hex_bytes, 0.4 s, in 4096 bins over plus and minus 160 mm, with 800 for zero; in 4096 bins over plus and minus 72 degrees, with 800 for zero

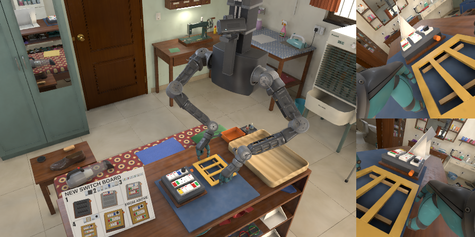R 178 1349 1443, 13 97 -22, -86 0 -51, 34, tips 15 13 124, 15 80 126, 6 44 75, -10 41 66. L 299 1350 1237, 1 100 1, 86 -1 51, 33, tips 15 -13 124, 15 -80 125, 6 -43 74, -10 -40 66. Base. Camera 1380, 0 58 82, 100 0 0

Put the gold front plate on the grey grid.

85F7FC819800800800A5D80080080080080080080080080080080080086B806808800800800A68800800800800800800800800800800800800800800800
